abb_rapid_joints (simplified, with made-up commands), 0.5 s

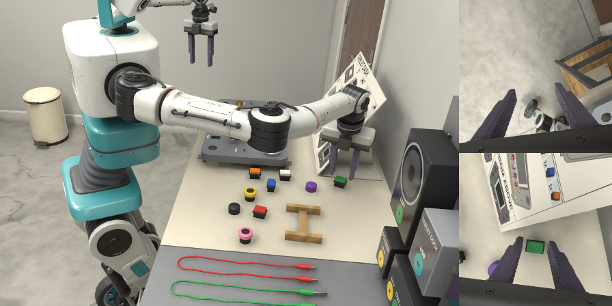R joints 85 48 -88 68 -88 76 -19, 601 -339 46, 16 13 -98, 62 -78 -1, 45. L joints 119 68 -115 89 -79 92 -120, 460 439 145, 0 0 -100, 65 -76 0, 70. Torso joints 366. Base. Camera -120 -1121 720, 36 78 -52, 91 -41 2
T_ROB_R: MoveAbsJ [85.5,47.7,-88.2,67.8,-88.0,76.4,-19.1], v10, fine, tool0;
T_ROB_R: g_MoveTo 44.9;
T_ROB_L: MoveAbsJ [118.6,67.8,-114.6,89.4,-79.4,92.5,-120.2], v10, fine, tool0;
T_ROB_L: g_MoveTo 70.2;
Set_torso [366.1];
Set_base [0.0,0.0,0.0];

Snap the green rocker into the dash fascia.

T_ROB_R: MoveAbsJ [84.2,47.6,-88.3,67.5,-88.4,74.9,-19.2], v30, fine, tool0;
